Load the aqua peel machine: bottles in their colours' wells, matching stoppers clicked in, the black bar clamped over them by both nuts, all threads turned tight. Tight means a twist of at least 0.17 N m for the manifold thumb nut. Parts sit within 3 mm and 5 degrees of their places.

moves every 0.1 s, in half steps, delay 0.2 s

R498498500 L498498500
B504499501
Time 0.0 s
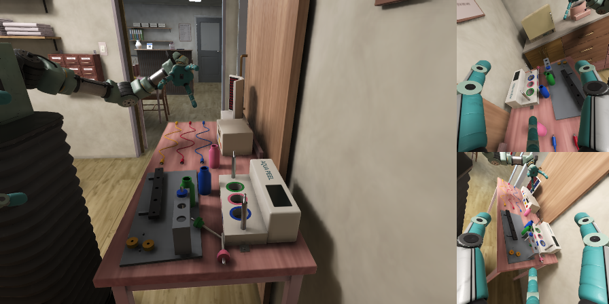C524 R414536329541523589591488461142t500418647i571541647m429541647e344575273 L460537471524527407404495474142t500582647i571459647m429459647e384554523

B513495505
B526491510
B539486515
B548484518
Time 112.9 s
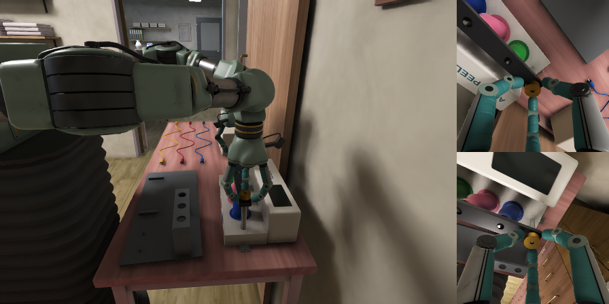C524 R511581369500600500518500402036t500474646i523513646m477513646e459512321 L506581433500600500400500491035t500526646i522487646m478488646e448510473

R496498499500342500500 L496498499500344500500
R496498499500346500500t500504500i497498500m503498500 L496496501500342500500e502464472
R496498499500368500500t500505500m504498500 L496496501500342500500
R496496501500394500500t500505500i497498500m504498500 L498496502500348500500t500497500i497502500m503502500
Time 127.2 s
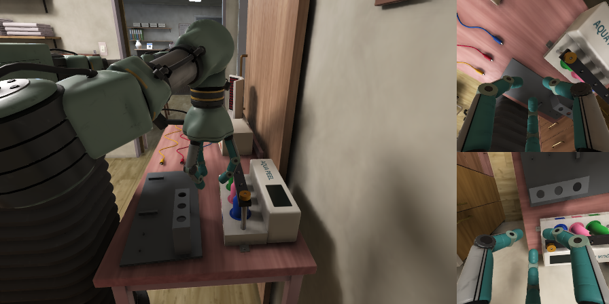C524 R490562356500600500553501585039t500473646i524514646m477514647e453519299 L483562443500600500596500472038t500527646i523486647m476487646e438520495

hold
hold
hold
hold
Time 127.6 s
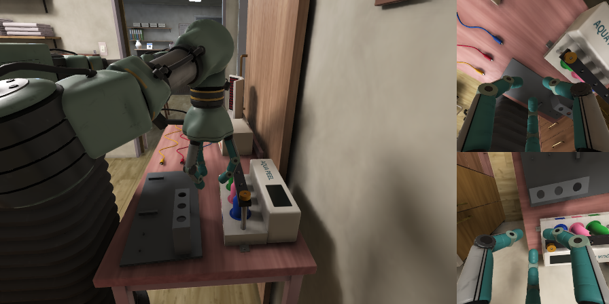C524 R490562356500600500553501585039t500473646i524514646m477514647e453519299 L483562443500600500596500472038t500527646i523486647m476487646e438520495

hold
hold
hold
hold
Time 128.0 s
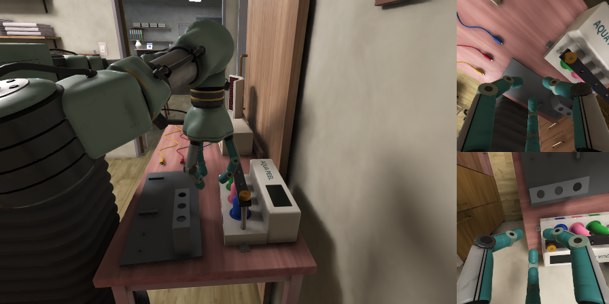C524 R490562356500600500553501585039t500473646i524514646m477514647e453519299 L483562443500600500596500472038t500527646i523486647m476487646e438520495

done
